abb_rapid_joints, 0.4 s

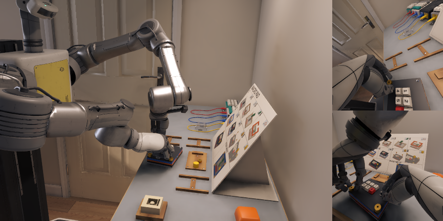R joints 75 65 -83 129 -159 44 -62, 551 -66 45, 16 58 -80, 97 7 24, 6, tips 17 41 134, 26 61 135, 7 63 136, -11 44 71. L joints 112 23 -119 83 -62 89 -9, 527 51 46, 0 0 -100, 28 -96 0, 16, tips 16 -34 134, 25 -66 135, 7 -67 135, -11 -44 68. Torso joints 649. Base. Camera 708 -916 481, -16 94 -30, 98 18 2
T_ROB_R: MoveAbsJ [75.0,64.6,-83.0,128.6,-158.7,44.1,-62.3], vmax, fine, tool0;
T_ROB_R: g_MoveTo 5.5;
T_ROB_R: Set_thumb [16.9,40.7,134.4];
T_ROB_R: Set_index [26.0,61.5,135.4];
T_ROB_R: Set_middle [7.0,63.3,136.0];
T_ROB_R: Set_ring [-10.7,43.6,71.0];
T_ROB_L: MoveAbsJ [112.0,22.6,-118.9,83.3,-61.6,89.0,-8.8], vmax, fine, tool0;
T_ROB_L: g_MoveTo 16.1;
T_ROB_L: Set_thumb [15.8,-34.0,134.1];
T_ROB_L: Set_index [25.3,-66.0,134.8];
T_ROB_L: Set_middle [6.7,-66.6,135.0];
T_ROB_L: Set_ring [-10.6,-43.6,67.8];
Set_torso [648.8];
Set_base [0.0,0.0,0.0];

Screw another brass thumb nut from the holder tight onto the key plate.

T_ROB_R: MoveAbsJ [73.7,63.5,-83.5,127.5,-159.9,44.1,-62.2], vmax, fine, tool0;
T_ROB_R: g_MoveTo 27.2;
T_ROB_R: Set_thumb [13.3,20.2,137.1];
T_ROB_R: Set_index [26.1,61.7,135.5];
T_ROB_R: Set_middle [6.0,66.2,138.0];
T_ROB_R: Set_ring [-10.6,43.6,71.1];
T_ROB_L: MoveAbsJ [106.6,25.5,-119.2,75.1,-45.6,91.1,12.5], vmax, fine, tool0;
T_ROB_L: g_MoveTo 0.0;
T_ROB_L: Set_thumb [16.8,-38.6,134.2];
T_ROB_L: Set_index [25.3,-58.0,135.7];
T_ROB_L: Set_middle [6.8,-61.7,134.9];
T_ROB_L: Set_ring [-10.7,-43.7,71.2];
Set_torso [647.6];
Set_base [0.1,0.0,0.0];
